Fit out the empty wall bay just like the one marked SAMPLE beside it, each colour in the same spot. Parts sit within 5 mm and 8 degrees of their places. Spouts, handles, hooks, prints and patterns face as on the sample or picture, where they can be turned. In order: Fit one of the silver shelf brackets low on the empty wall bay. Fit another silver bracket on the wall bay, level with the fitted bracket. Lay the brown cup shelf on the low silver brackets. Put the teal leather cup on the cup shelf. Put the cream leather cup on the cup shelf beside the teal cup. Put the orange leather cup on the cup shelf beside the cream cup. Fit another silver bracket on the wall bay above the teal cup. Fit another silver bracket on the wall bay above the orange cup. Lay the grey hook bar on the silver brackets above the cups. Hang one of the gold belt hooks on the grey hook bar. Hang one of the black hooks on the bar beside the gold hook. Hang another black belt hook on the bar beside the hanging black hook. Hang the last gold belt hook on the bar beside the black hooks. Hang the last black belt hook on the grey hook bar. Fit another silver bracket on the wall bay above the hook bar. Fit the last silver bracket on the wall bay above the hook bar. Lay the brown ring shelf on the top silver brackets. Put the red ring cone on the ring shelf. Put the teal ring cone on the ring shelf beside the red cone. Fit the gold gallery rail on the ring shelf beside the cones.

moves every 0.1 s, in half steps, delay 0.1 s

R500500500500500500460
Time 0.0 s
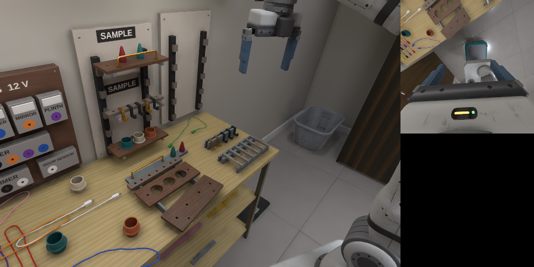C534 R545549395500600500594500535110e606526336

R506510501500500500460
R520528501500500500460
R537550504500498500460
R552568505500498500460
R560582507500498500460
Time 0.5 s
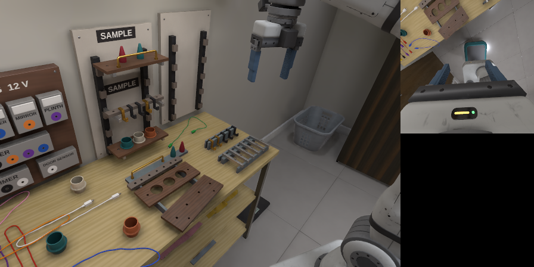C534 R551558396500600500593500536077e611526331

R564588507500498500460
R566590508500498500460
R566590508500498500467
R566590508
R566590508
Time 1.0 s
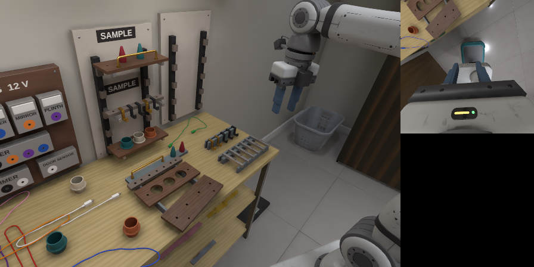C534 R568581398499600499593501538032e618527320

R566590508501498498500
R564590507
R563590509
R564590507500498500500
R566590508
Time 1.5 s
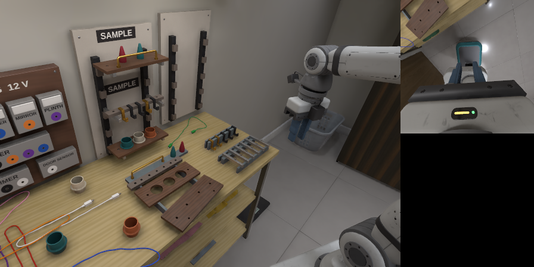C534 R584605400500600499592501539026e617527316

R566590508501498498500
R564590507501498498500
R563590509
R563588509
R562584508501498498500
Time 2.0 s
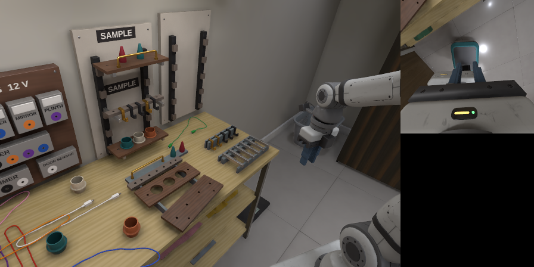C534 R600628402500600499592501540026e613526321

R552570505
R538554505
R523532503
R511514501
R503502499
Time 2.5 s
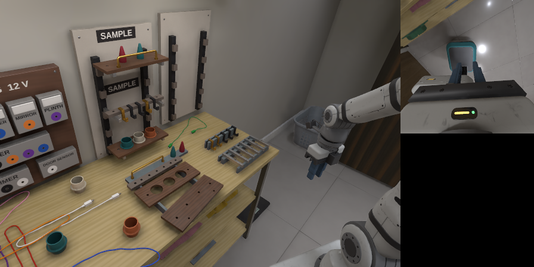C534 R609640403500600500591500541026e612526329

hold
hold
hold
hold
B505500503
B513500509
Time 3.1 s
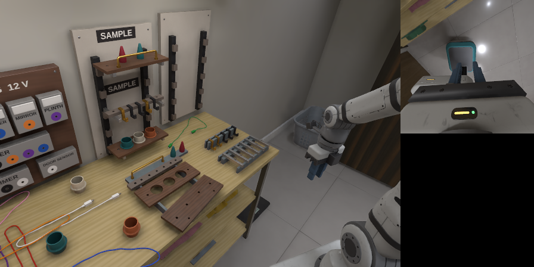C534 R609640403500600500591500541026e612526330

B521500517
B529501526
B536501535
R497500501500498500500 B544502542
B549502546
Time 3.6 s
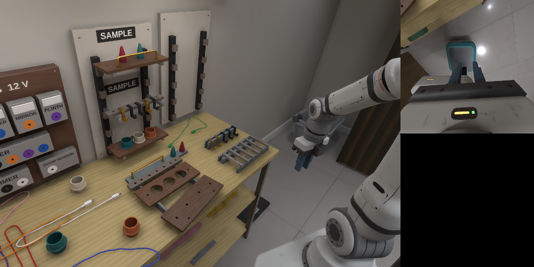C534 R598640417500600500588500547026e604526343

B553502551
B555503555
B556504557
B556504558
B554505555
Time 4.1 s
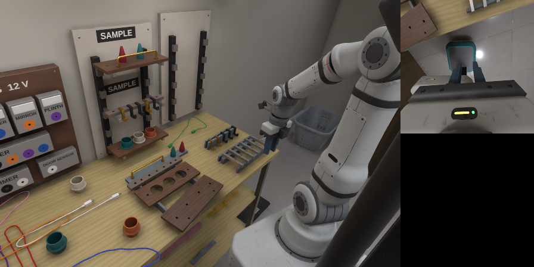C534 R573640439500600500581500559026e590526367

B550505551
B545506545
B540506536
B533507526
B525507514
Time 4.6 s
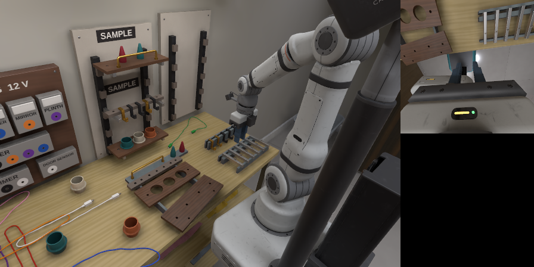C534 R548640454500600500571500570026e576526384

R503500499 B515507503
B507508495
hold
hold
hold
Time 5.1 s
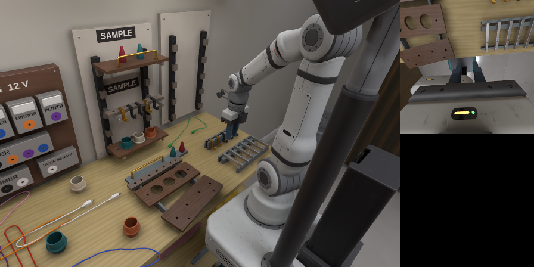C534 R544640456500600500570500571026e573526388

hold
R509516509 B500500500
R520534522
R532556538
R541568547500498500500
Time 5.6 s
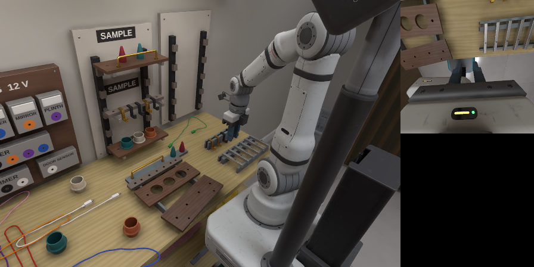C534 R548646461500600500570500571026e570526395

R546578550
R547578552
R540572544
R531560535
R520550522
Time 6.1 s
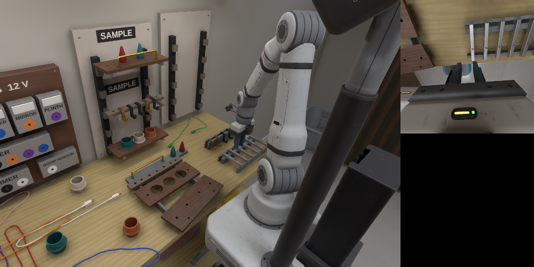C534 R558665472500600500570500572026e567530419

R511540513
R506524506
hold
R500500500
hold
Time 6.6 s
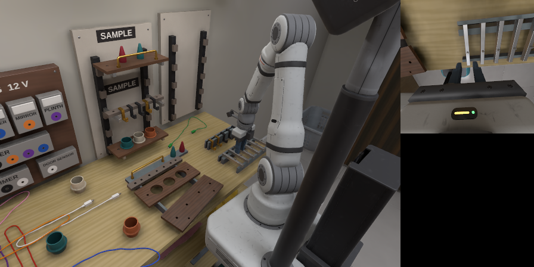C534 R560670474500600500570500572026e567533425

R500500500500498500500
hold
hold
hold
R498514504
R496530507
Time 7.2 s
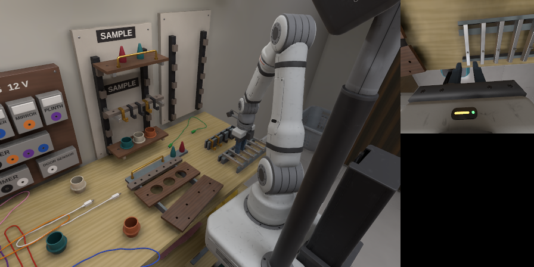C534 R560671474500600500569500572026e567533426

R495542509
R495544509
R498544504
R499542502
R500540500
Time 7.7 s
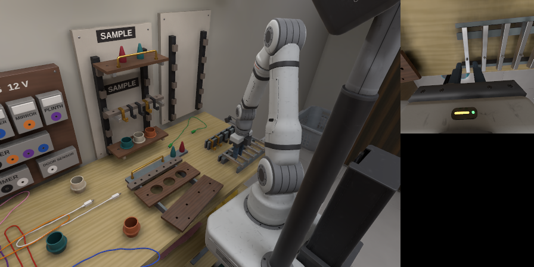C534 R559681475500600500569500572026e565539438

R500538500
R500536500
R500532500
R500520500
hold
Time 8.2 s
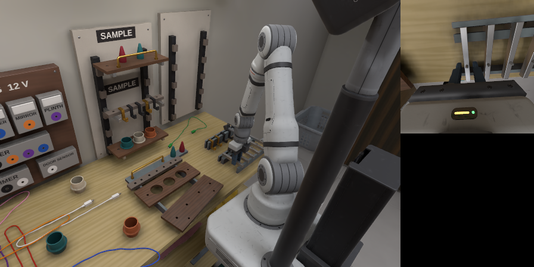C534 R559691475500600500569500572026e563544446

hold
R500500500500500500474
R500500500
hold
hold
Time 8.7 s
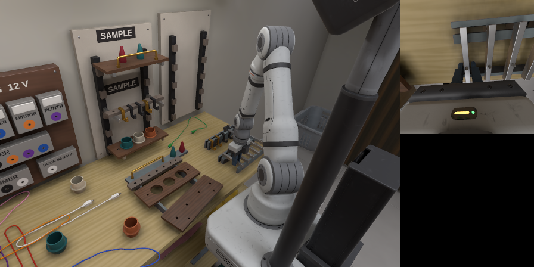C534 R559691476500600500569500572011e563544446

hold
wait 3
R500480500
R500460500
R499446502
R494446506
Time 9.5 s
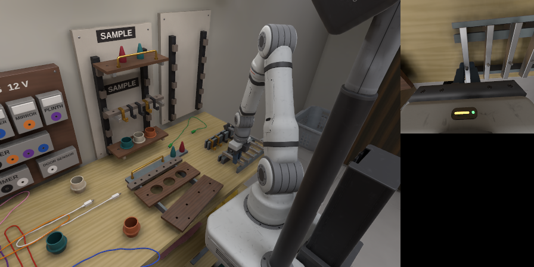C534 R559684475500600500569500572011e564540440

R476456523
R457470543
R437478562
R427480572
R421480576
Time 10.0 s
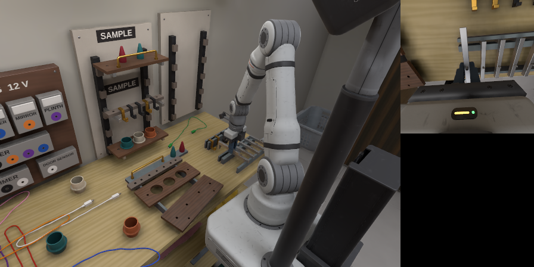C534 R549677485501600500569500572011e560540438

R421480576
R422480578
R423480576
R423480576
R423478576502500501500
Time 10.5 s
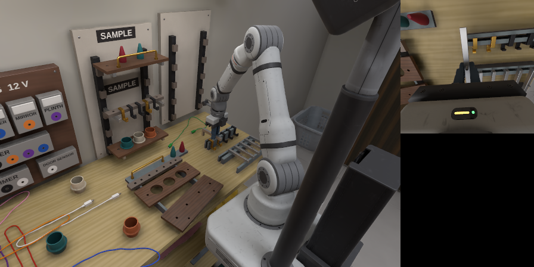C534 R529672504501600500569500572011e550546446

R423478576
R421480576
R423480576
R424480575
R434482564
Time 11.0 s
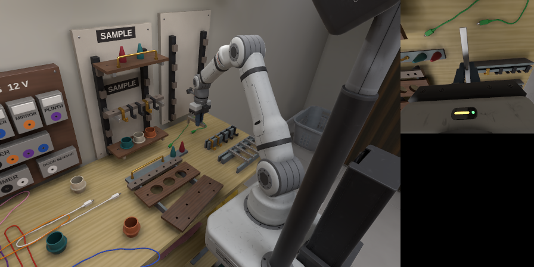C534 R509666524501600500569500572011e541557455

R444486554
R456492544
R460496540
R464500533
R469500529
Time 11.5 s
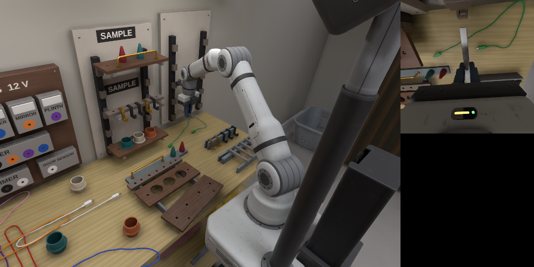C534 R496664537500600500569500572011e534568462

R482500517
R494498508
hold
hold
hold
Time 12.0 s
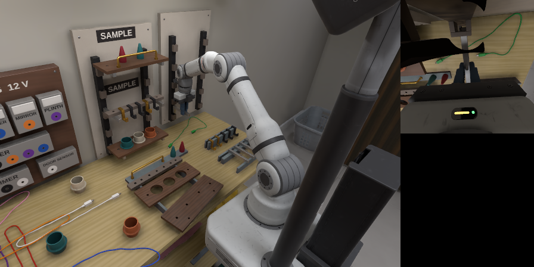C534 R493664540500600500569500572011e533571463

R496504503
R494506503
R494512503
R497514501
R500518500
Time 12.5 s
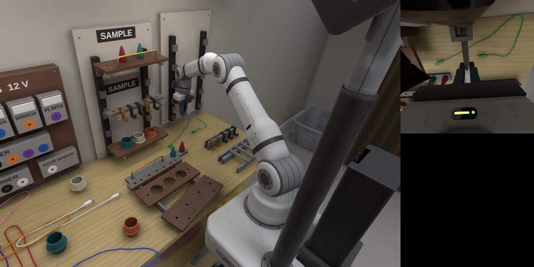C534 R492666540500600500569500572011e532573464

R500520500
R500522500
R501522498
R501522498
R501522498
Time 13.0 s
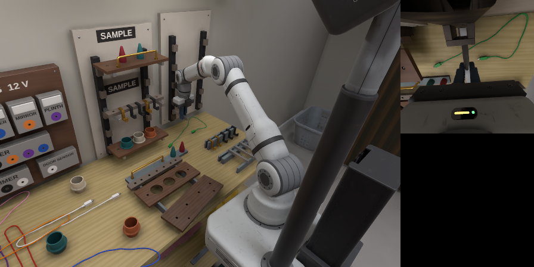C534 R492672540500600501569500572011e532575465

hold
hold
hold
R501500498500500500510
R500500500500500500508
hold
